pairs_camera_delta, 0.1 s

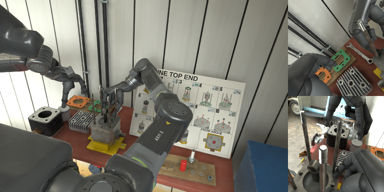R -136 64 858, -21 98 4, -95 -22 21, 10, tips 16 29 124, 15 64 125, 7 43 73, -10 41 64, -22 40 57. L -274 8 846, -5 85 52, -45 44 -77, 96, tips 15 10 124, 24 -104 125, 6 -104 125, -10 -40 66, -22 -39 60. Base. Camera 633, 5 -85 -52

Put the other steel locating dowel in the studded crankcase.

R: position x=+0 y=+0 z=+0 grip=-3 thumb thumb_x=-1 thumb_y=+1 thumb_z=+0 index index_x=+0 index_y=-2 index_z=+0 middle middle_x=+0 middle_y=+0 middle_z=+2 ring ring_x=+0 ring_y=+0 ring_z=+1 little little_x=+1 little_y=+0 little_z=+2 | L: position x=+0 y=+0 z=+0 thumb thumb_x=+0 thumb_y=+0 thumb_z=+0 index index_x=+0 index_y=+0 index_z=+1 ring ring_x=+0 ring_y=+0 ring_z=-1 little little_x=+1 little_y=+0 little_z=-1 | base forward=+0 left=+0 turn_left=+0.0
